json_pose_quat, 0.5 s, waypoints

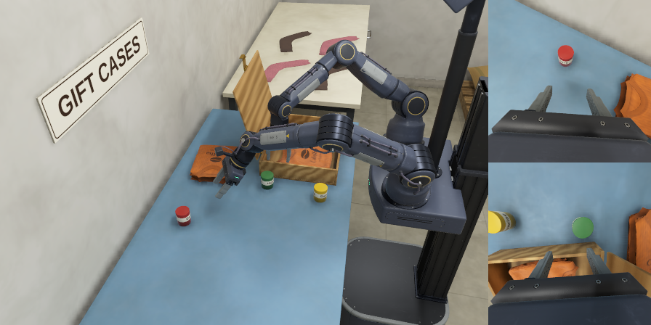R 529 55 117, 2 3 -100, 100 0 2, 66. L 700 286 128, 55 22 -81, 40 -91 2, 68. Base. Camera 276 1348 1113, 23 -76 -61, -97 -26 -5
{"right": {"position": [0.529, 0.055, 0.117], "rotation": [0.006, -0.705, -0.709, -0.017], "gripper": 0.066}, "left": {"position": [0.700, 0.286, 0.128], "rotation": [0.053, -0.930, -0.200, -0.305], "gripper": 0.068}, "base": [0.000, 0.000, 0.000]}

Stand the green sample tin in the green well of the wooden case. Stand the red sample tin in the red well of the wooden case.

{"right": {"position": [0.563, 0.098, 0.087], "rotation": [0.001, -0.705, -0.709, -0.002], "gripper": 0.070}, "left": {"position": [0.787, 0.351, 0.092], "rotation": [0.041, -0.919, -0.098, -0.379], "gripper": 0.071}}
